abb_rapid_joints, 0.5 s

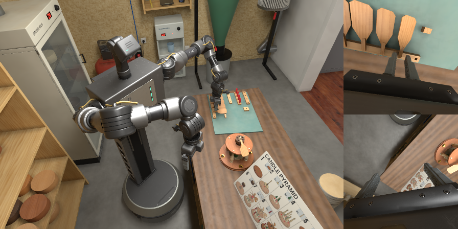R joints 124 4 -110 89 -73 34 160, 520 -44 421, 0 0 -100, -26 97 0, 110. L joints 82 95 -128 110 -46 -14 -36, 218 586 66, 0 0 -100, 70 -71 0, 21. Torso joints 836. Base. Camera 867 -446 1219, -53 47 -71, 72 69 -8
T_ROB_R: MoveAbsJ [123.8,3.6,-110.4,88.9,-72.7,34.1,159.6], vmax, fine, tool0;
T_ROB_R: g_MoveTo 110.0;
T_ROB_L: MoveAbsJ [82.3,95.3,-128.1,110.3,-46.0,-13.6,-36.0], vmax, fine, tool0;
T_ROB_L: g_MoveTo 20.9;
Set_torso [836.5];
Set_base [0.0,0.0,0.0];

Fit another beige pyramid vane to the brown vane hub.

T_ROB_L: MoveAbsJ [78.8,91.2,-131.8,107.0,-38.3,-12.9,-36.0], vmax, fine, tool0;
Set_base [0.0,0.1,0.0];
